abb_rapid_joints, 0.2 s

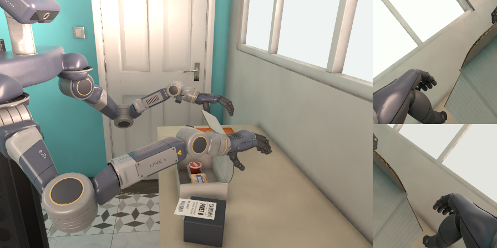R joints 32 73 -73 72 60 -27 8, 718 -69 209, 50 31 -81, 69 42 58, 65, tips 15 7 124, 21 87 125, 4 87 126, -12 88 122, -28 89 109. L joints 55 52 -53 89 50 -45 -5, 658 294 206, 57 -13 -81, -79 18 -58, 64, tips 15 -7 125, 21 -87 125, 4 -87 125, -12 -87 122, -28 -90 109. Torso joints 549. Base. Camera 561 -825 599, -5 93 -36, 100 6 2
T_ROB_R: MoveAbsJ [32.1,72.6,-72.9,71.8,60.4,-27.3,7.5], vmax, fine, tool0;
T_ROB_R: g_MoveTo 64.7;
T_ROB_R: Set_thumb [14.9,7.1,124.5];
T_ROB_R: Set_index [21.1,86.7,125.2];
T_ROB_R: Set_middle [4.2,86.8,125.6];
T_ROB_R: Set_ring [-12.1,87.7,121.6];
T_ROB_R: Set_little [-27.7,89.0,109.0];
T_ROB_L: MoveAbsJ [55.5,52.2,-52.5,89.3,50.3,-45.5,-4.6], vmax, fine, tool0;
T_ROB_L: g_MoveTo 64.4;
T_ROB_L: Set_thumb [15.1,-7.3,124.5];
T_ROB_L: Set_index [21.1,-86.8,125.4];
T_ROB_L: Set_middle [4.0,-86.5,125.2];
T_ROB_L: Set_ring [-12.3,-87.4,121.9];
T_ROB_L: Set_little [-27.7,-89.6,108.8];
Set_torso [548.7];
Set_base [0.0,0.0,0.0];

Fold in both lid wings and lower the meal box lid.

T_ROB_R: MoveAbsJ [31.5,72.0,-72.8,71.6,59.2,-26.8,8.1], vmax, fine, tool0;
T_ROB_R: g_MoveTo 64.3;
T_ROB_R: Set_thumb [15.0,7.1,124.5];
T_ROB_R: Set_index [21.0,86.5,125.2];
T_ROB_R: Set_ring [-12.0,88.5,121.4];
T_ROB_R: Set_little [-27.6,89.1,109.0];
T_ROB_L: MoveAbsJ [55.3,52.0,-52.5,89.4,49.7,-45.3,-4.2], vmax, fine, tool0;
T_ROB_L: g_MoveTo 64.1;
T_ROB_L: Set_thumb [15.3,-7.0,124.5];
T_ROB_L: Set_middle [4.0,-86.6,125.2];
T_ROB_L: Set_ring [-12.3,-87.3,121.9];
Set_base [0.0,-0.1,0.0];
